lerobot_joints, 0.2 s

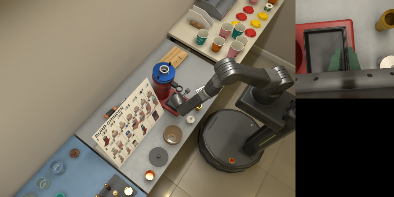R joints -52 69 77 -19 56 155, 454 308 57, 0 -44 -90, -100 -1 0, 14. Torso joints 532. Base. Camera 235 1036 1450, 27 -39 -88, -79 -61 3
{"j1.pos": -52.0, "j2.pos": 68.8, "j3.pos": 77.3, "j4.pos": -18.9, "j5.pos": 56.2, "j6.pos": 155.4, "grip.pos": 13, "t1.pos": 531.8, "forward.pos": 0.0, "left.pos": 0.0, "turn_left.pos": 0.0}

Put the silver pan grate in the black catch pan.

{"j1.pos": -52.7, "j2.pos": 67.4, "j3.pos": 76.6, "j4.pos": -18.3, "j5.pos": 58.2, "j6.pos": 154.3, "grip.pos": 13, "t1.pos": 531.8, "forward.pos": 0.0, "left.pos": 0.0, "turn_left.pos": 0.0}
